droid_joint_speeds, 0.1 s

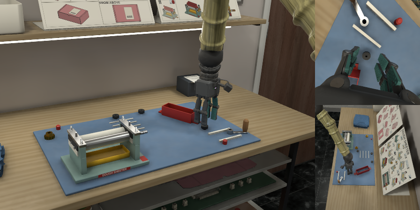R joints 157 40 -81 111 35 -30 -57, 131 -845 60, 0 0 -100, 83 55 -1, 54. Torso joints 602. Base. Camera 653 220 562, -28 -89 -37, -96 29 3

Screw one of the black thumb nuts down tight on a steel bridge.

[0.00, 0.05, 0.02, -0.02, 0.00, 0.03, 0.00, 0.64, 0.000, 0.000, 0.000, 0.00]
